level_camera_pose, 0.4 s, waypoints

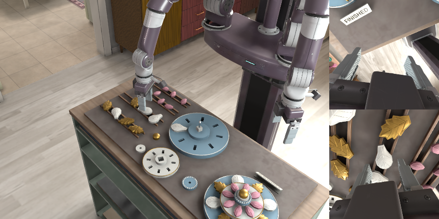R -81 894 1065, 1 100 1, 36 -1 93, 57. L 403 794 802, 0 100 0, -12 0 99, 94. Base. Camera 1834, 0 66 75, 100 0 0
R480724516501600501536499593057 L601698451500600500488500599094 B500500500

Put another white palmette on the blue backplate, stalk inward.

R480733516
